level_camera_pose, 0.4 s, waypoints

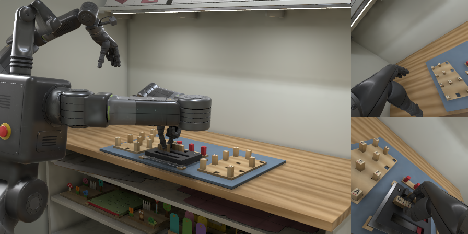R -23 402 1501, -1 100 -2, 68 2 74, 4, tips 15 34 124, 16 60 125, 7 45 63, -10 43 56, -22 42 51. L -266 121 1677, 0 100 0, -47 0 -88, 96, tips 15 12 123, 21 -106 124, 4 -106 125, -13 -107 122, -28 -104 102. Base. Camera 466, 0 19 98, 100 -2 0
R494601625499600498568502574004t500500500i500500500m500500500r500500500l500500500 L433530669500600500453500412096t500500500i500500500m500500500r500500500l500500500 B500500500

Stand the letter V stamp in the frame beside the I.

R494601625499600498568502574000t502510497i501490497 L434530669500600500453500412096
